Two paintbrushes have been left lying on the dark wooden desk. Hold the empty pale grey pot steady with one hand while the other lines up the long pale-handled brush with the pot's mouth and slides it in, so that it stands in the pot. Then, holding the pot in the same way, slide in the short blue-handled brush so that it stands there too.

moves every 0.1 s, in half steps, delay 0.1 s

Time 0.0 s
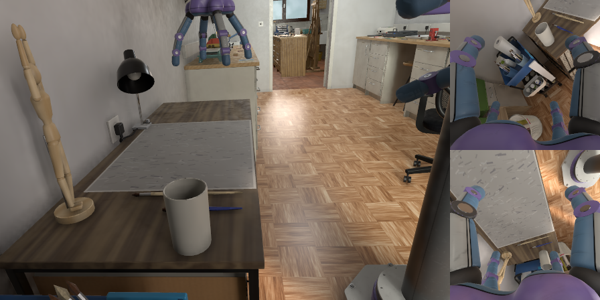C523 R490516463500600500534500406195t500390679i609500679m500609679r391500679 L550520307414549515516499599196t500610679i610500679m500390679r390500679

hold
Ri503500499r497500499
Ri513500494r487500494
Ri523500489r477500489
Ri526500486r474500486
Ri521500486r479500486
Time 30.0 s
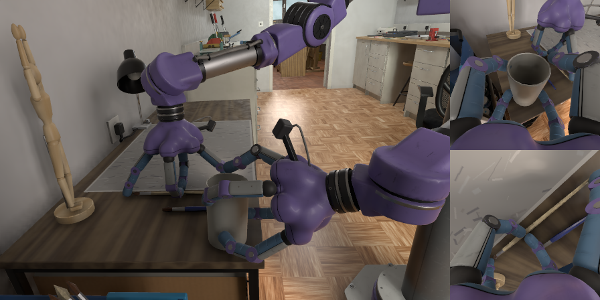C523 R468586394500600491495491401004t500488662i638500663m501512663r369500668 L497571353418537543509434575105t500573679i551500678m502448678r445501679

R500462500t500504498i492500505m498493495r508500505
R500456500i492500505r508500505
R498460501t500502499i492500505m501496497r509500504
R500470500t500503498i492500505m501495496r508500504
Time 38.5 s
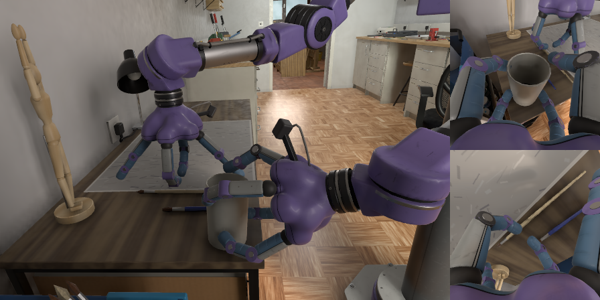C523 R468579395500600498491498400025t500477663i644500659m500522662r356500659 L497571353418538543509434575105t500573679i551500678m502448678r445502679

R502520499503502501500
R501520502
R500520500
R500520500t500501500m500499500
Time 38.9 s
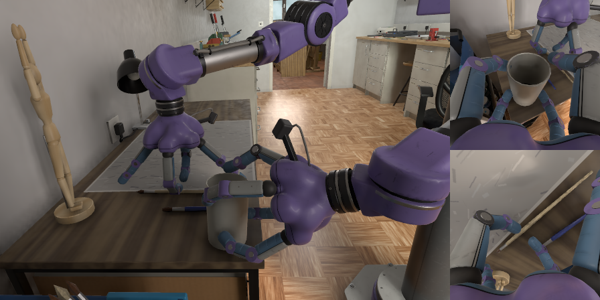C523 R468583396500600500490500400028t500476663i646500658m500524663r354500658 L497571353418537543509434575105t500573679i551500678m502448678r445502679

R500520500
R498516501
R500514500
R500510500
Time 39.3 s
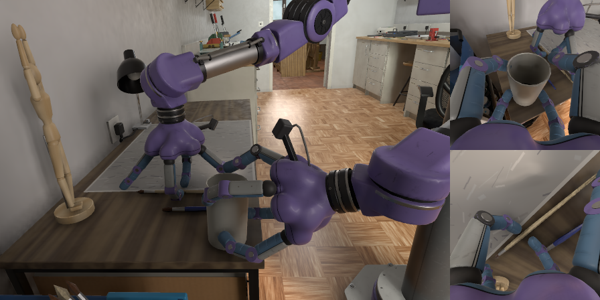C523 R468587396500600500490500400026t500477663i646500658m500523663r354500658 L497571353418538543509434575105t500573679i551500678m502448678r445502679

R500508500i501500499
hold
hold
Ri499500501
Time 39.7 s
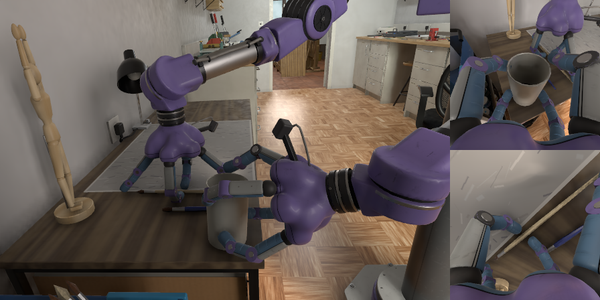C523 R468588396501600500490500400026t500477663i648500656m500523663r354500658 L497571353418537543509434575105t500573679i551500678m502448678r445502679

Ri498500502
hold
Ri499499501
Ri500499500
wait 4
Ri499500500
hold
hold
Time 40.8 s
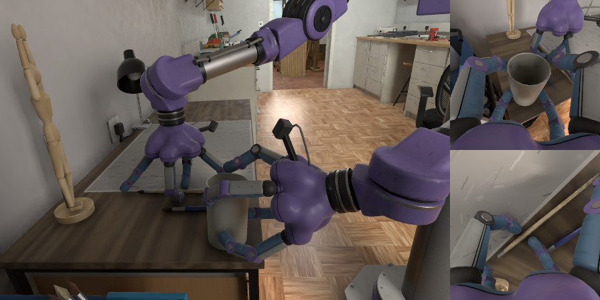C523 R468588396501600500490500400026t500477663i648500656m500523663r354500658 L497571353418537543509434575105t500573679i551500678m502448678r445502679

Ri498500502
Ri499501500
Ri500501499
Ri500501498
Ri500500499
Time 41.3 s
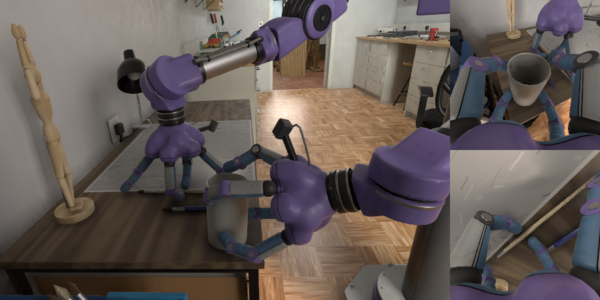C523 R469588396501600499490500400026t500477663i645500658m500523663r354500658 L497571353418537543509434575105t500573679i551500678m502448678r445502679

Ri501500498
Ri502500497
Ri503500496
Ri504500494
Ri505500493
Ri506500493
Ri507500492
Ri506500493
R500502500501500502500t500505500i500500499m500495500
R500504500i498500502
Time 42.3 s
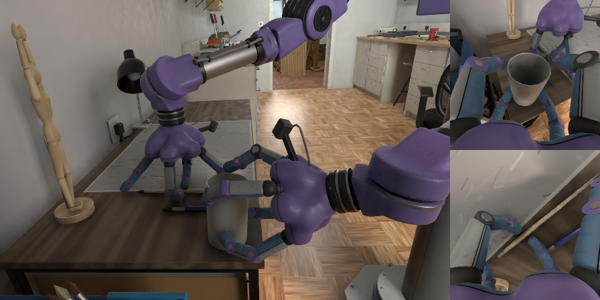C523 R468588396501600500490500400026t500477663i648500655m500523663r354500658 L497571353418537543509434575105t500573679i551500678m502448678r445502679

Rt500505500m500495500
Rt500505500m500495500
Rt500505500i499500501m500495500
Rt500505500m500495500
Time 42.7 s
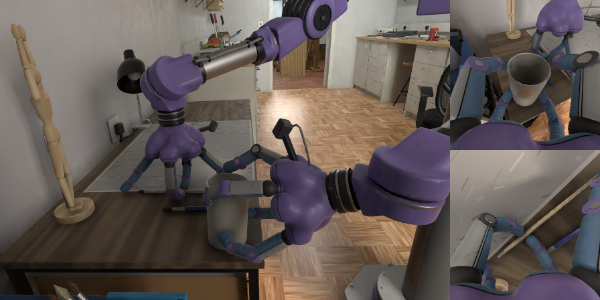C523 R468588396501600500490500400014t500484662i647500657m500517663r354500658 L497571353418537543509434575105t500573679i551500678m502448678r445502679

Rt500505500m500495500
Rt500501500m500498499
Rt500504497i497500503m500494496r502500501
Rt500506495i493500506m500490493r506500505
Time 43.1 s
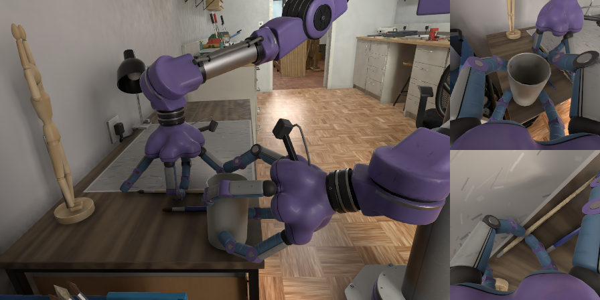C523 R468588396501600500490500400007t500487663i647500657m500514664r354500658 L497570353418537543509434575105t500573679i551500678m502448678r445502679

Rt500507495i489500509m500489492r509500507
Ri491500508r508500506
Rr507500505
Ri492500506r506500504
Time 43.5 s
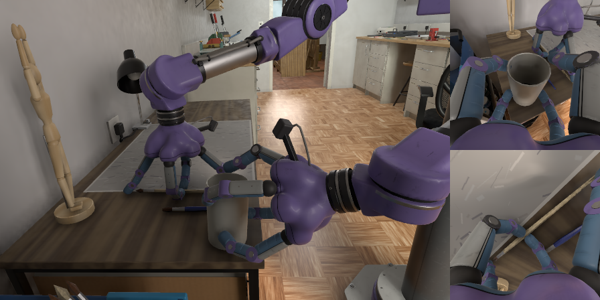C523 R468588396501600500490500400005t500488662i644500659m500513663r364500666 L497570353418537543509434575105t500573679i551500678m502448678r445502679

Ri490500508r506500504
hold
Ri492500506
hold
hold
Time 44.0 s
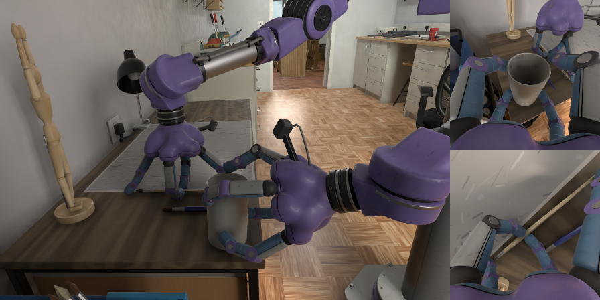C523 R468588396500600500490500400005t500488663i645500659m500513663r366500667 L497570353418537543509434575105t500573679i551500678m502448678r445502679

hold
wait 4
R503506501
R503502501
R503498501
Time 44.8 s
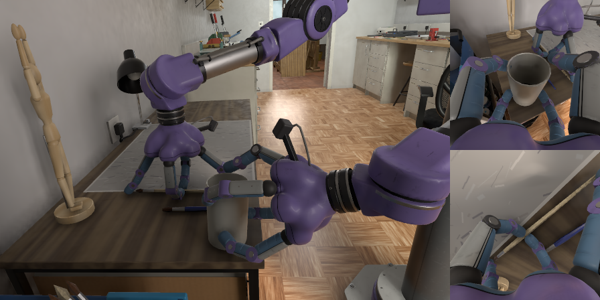C523 R468588396500600500490500400005t500488663i645500658m500513663r366500667 L497570353418537543509434575105t500573679i551500678m502448678r445502679

R501494502i492500506m499491494r503500502
R501490502i492500506
R501488502i492500506
R500484500t500504497i492500506m499493495
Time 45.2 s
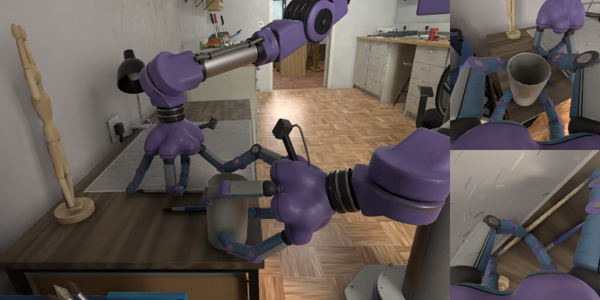C523 R468586396500600500490500400004t500489662i639500663m501512663r371500671 L497571353418537543509434575105t500573679i551500678m502448678r445502679

R500482500i492500505
R500478500i492500505
R500478500i492500505
R500478500t500503499i492500505m500496498
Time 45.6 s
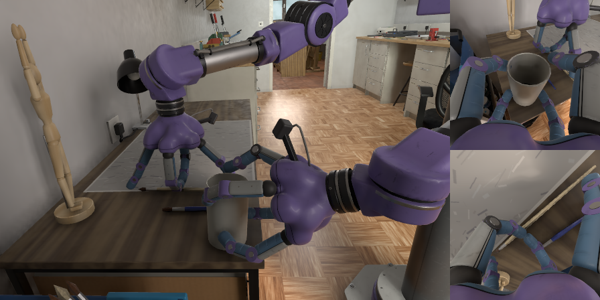C523 R468582396500600500490500400000t500491661i630500669m500508660r374500673 L497571353418537543509434575105t500573679i551500678m502448678r445502679

R500484500t500502502i518500487m500499503r479500484
R500492500t500502502i520500486
Rt500499501m500502502
Rt500503498i503500497m500496497r495500495
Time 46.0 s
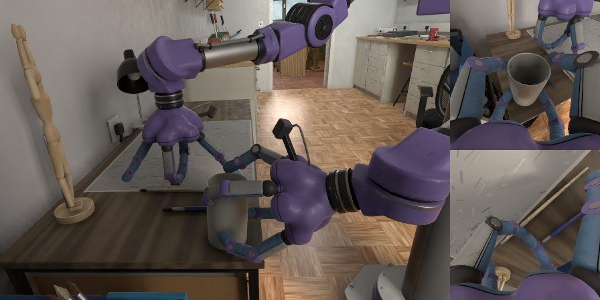C523 R468579396500600500490500400000t500492663i641500662m500509663r361500664 L497571353418537543509434575105t500573679i551500678m502448678r445502679

Rt500506496i495500504m500491494r503500503
Rt500507495i492500506m500489493r508500507
R500498500t500502498i492500506m500496498r511500508
Rt500502499i492500506m500498499r507500505
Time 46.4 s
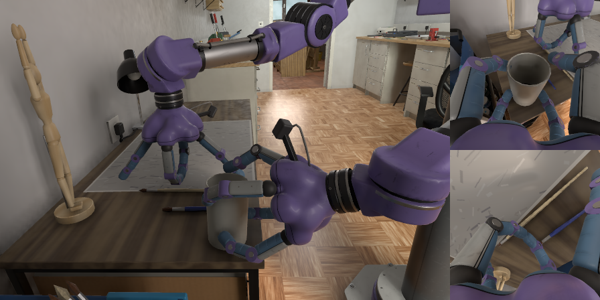C523 R468579396500600500490500400000t500493663i641500662m500507662r360500663 L497571353418537543509434575105t500573679i551500678m502448678r445502679

Rt500501498i492500505r502500502
R500500500i493500505m500498498r501500501
Ri497500502m500498498r501500500
Rt500502499r499500499
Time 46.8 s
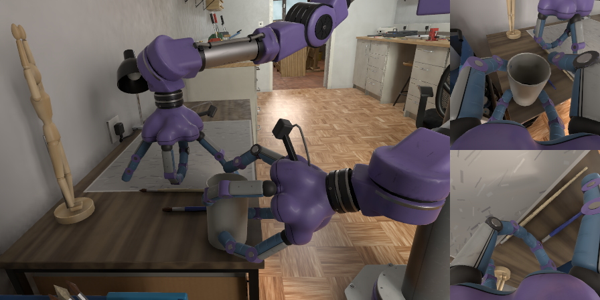C523 R468579396500600500490500400000t500492663i631500669m500508663r366500668 L497571353418537543509434575105t500573679i551500678m502448678r445502679

Ri501500499r498500498
Rr501500500
hold
Rm500498498
Rt500501498
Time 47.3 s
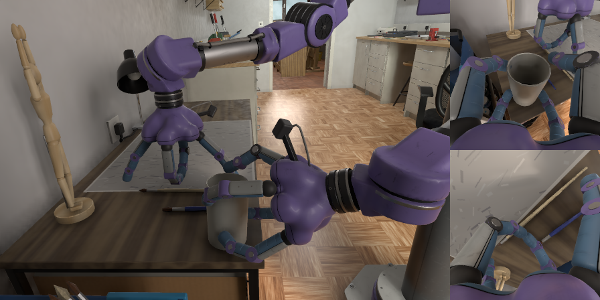C523 R468579396500600500490500400000t500492662i631500669m500508662r369500668 L497571353418537543509434575105t500573679i551500678m502448678r445502679

hold
hold
Rt500501499m500499499
hold
hold
hold
hold
Rm500498499
Rt500502499
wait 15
Rt500501499
R498500501t500500499i502500499m500499499r499500499
R497502502t500494500i507500496m500506500r494500496
R492504503498500501500t500487501i512500491m500513501r488500491
R489506505497500502500t500486501i512500491m500515501r487500490
R484508508495500503500r492500494
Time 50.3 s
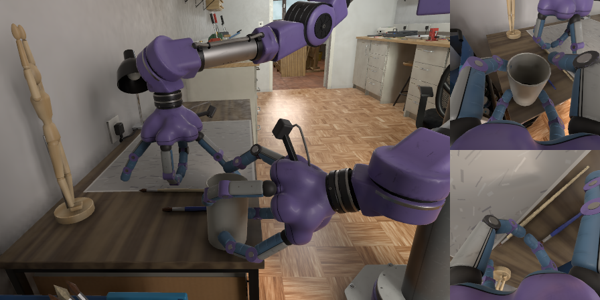C523 R467579396500600500490500400008t500486662i638500664m500513662r363500665 L497571353418537543509434575105t500573679i551500678m502448678r445502679

R482510510494500502500m500505501r495500496
R483512507494500502500
R488512503t500501500m500499500
R492514503m500499500
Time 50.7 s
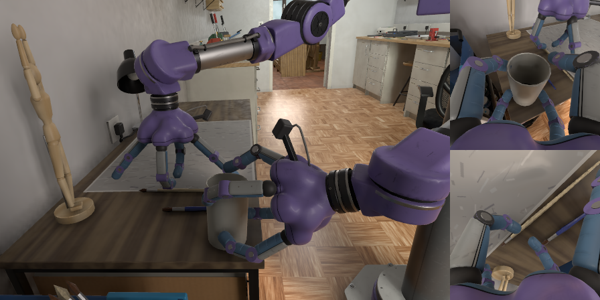C523 R464581397499600496490496401028t500476663i646500658m500523663r354500657 L497571353418537543509434575105t500573679i551500678m502448678r445502679

R497514502
R500518500
R500520500
R500518500
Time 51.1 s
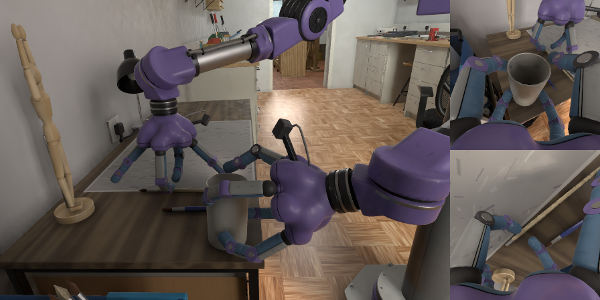C523 R463584398498600495490495401026t500477663i646500658m500523663r354500657 L497571353418537543509434575105t500573679i551500678m502448678r445502679

R500514500
R500514500
R500510500i501500499
R500508500i501500499
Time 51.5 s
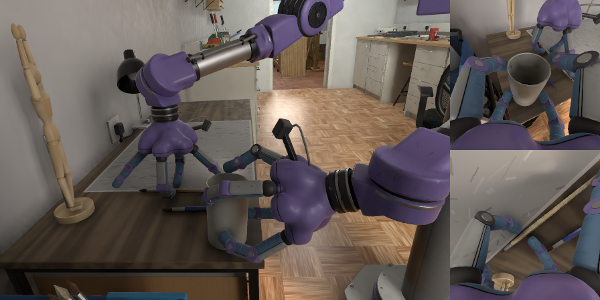C523 R463588398499600495490495401026t500477663i647500657m500523663r354500657 L497571353418537543509434575105t500573679i551500678m502448678r445502679

hold
R499506498499500503500i499500501
Ri498500502
hold
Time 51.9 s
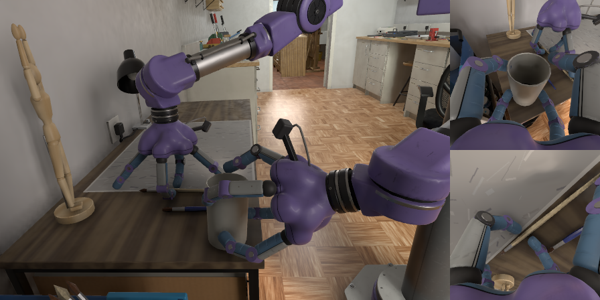C523 R463588398499600495490495401025t500478663i649500655m500523663r354500657 L497571353418537543509434575105t500573679i551500678m502448678r445502679

R500504500i496500504
Rt500499501i495500504
hold
hold
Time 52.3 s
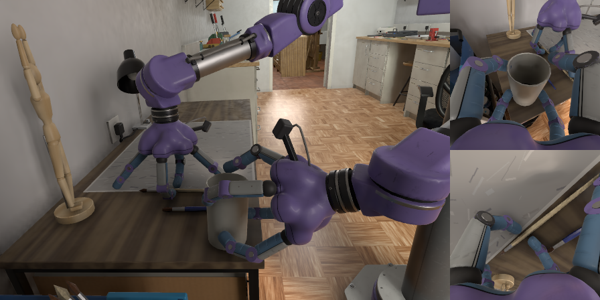C523 R463588398499600495490495401025t500478663i648500655m500523663r354500657 L497570353418537543509434575105t500573679i551500678m502448678r445502679

Ri495500504
hold
hold
Ri497500503
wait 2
Rt500499501i495500505
Ri494500505
Ri494500506
hold
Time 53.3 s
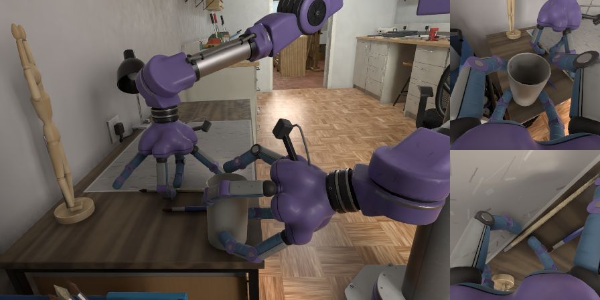C523 R463588398499600495490495401026t500477663i647500656m500523663r354500657 L497571353418537543509434575105t500573679i551500678m502448678r445502679

Ri494500505
Ri494500505
Ri492500507
Ri491500508
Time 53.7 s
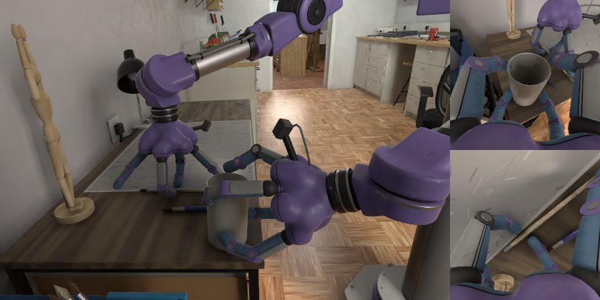C523 R463588398500600495490495401026t500477663i645500659m500523663r354500657 L497570353418537543509434575105t500573679i551500678m502448678r445502679

Rt500500499
Ri493500505
hold
Ri496500503
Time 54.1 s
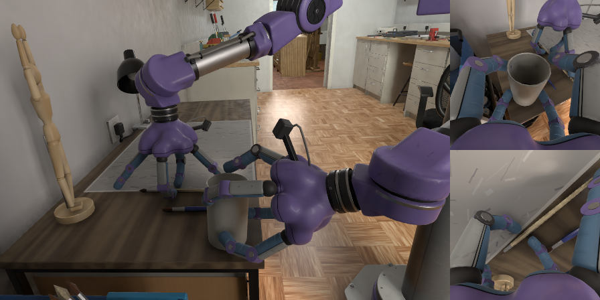C523 R464588398500600494490495401026t500477663i644500659m500523663r354500657 L497570353418537543509434575105t500573679i551500678m502448678r445502679

Ri498500501
hold
hold
R497506499t500505500i499500501m500495500
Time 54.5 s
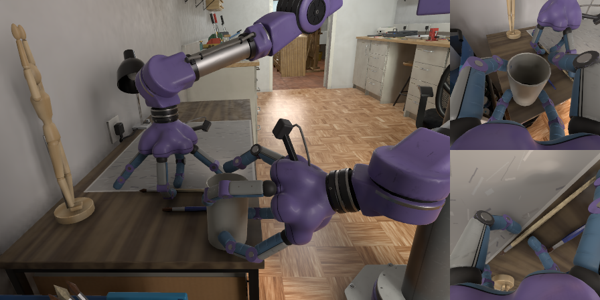C523 R463588398500600495490495401026t500477663i646500657m500523663r354500657 L497571353418537543509434575105t500573679i551500678m502448678r445502679

Ri500500501
R497508499m500495500
Rt500504501m500495500
Rt500504501m500495500
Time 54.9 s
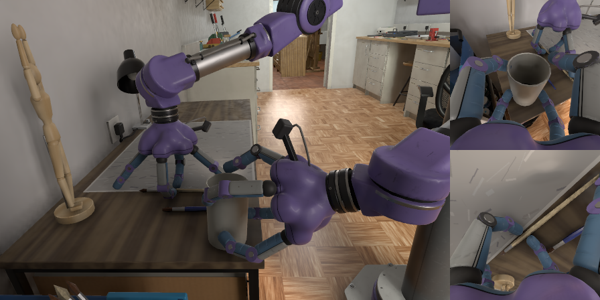C523 R463588398499600495490495401017t500481662i649500655m500518663r354500657 L497571353418537543509434575105t500573679i551500678m502448678r445502679

Rt500504501m500499500
Rt500505500
Rt500505500
Rt500505500m500500499
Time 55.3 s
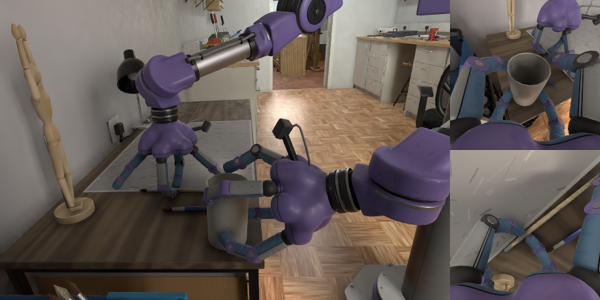C523 R463588398499600495490495401010t500487663i648500655m500516664r354500657 L497570353418537543509434575105t500573679i551500678m502448678r445502679

Rt500500499m500498499
Rt500501498i496500504m500494497r503500503
Rt500502498i491500508m500492496r507500506
Rr507500506
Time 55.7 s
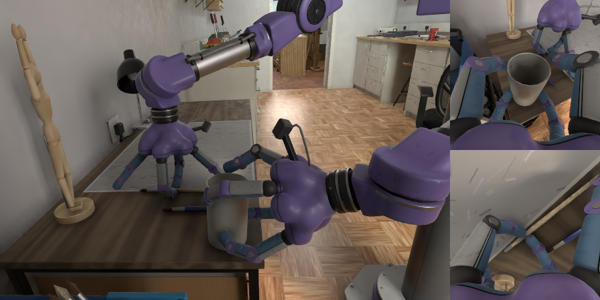C523 R463588398499600495490495401007t500489662i648500655m500515663r355500658 L497571353418537543509434575105t500573679i551500678m502448678r445502679

R499506498i491500508r508500506
Rr508500506
Rt500503498r508500506
Ri491500508r508500506
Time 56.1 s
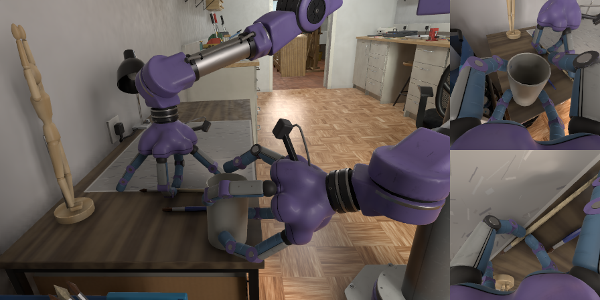C523 R463588398499600495490495401006t500489663i647500656m499514663r362500664 L497570353418537543509434575105t500573679i551500678m502448678r445502679

hold
R500508500i490500508r508501506
hold
hold
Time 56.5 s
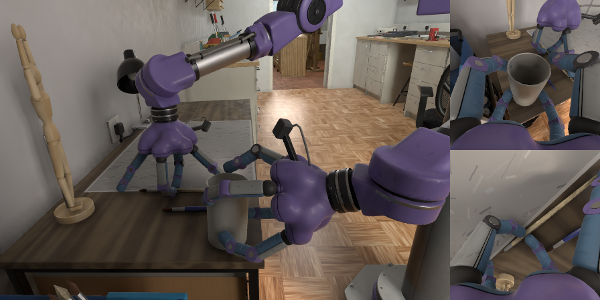C523 R463588398499600495490495401006t500489663i646500657m500514663r364499666 L497570353418537543509434575105t500573679i551500678m502448678r445502679

Ri493500506r506501504
hold
hold
Rr507501505
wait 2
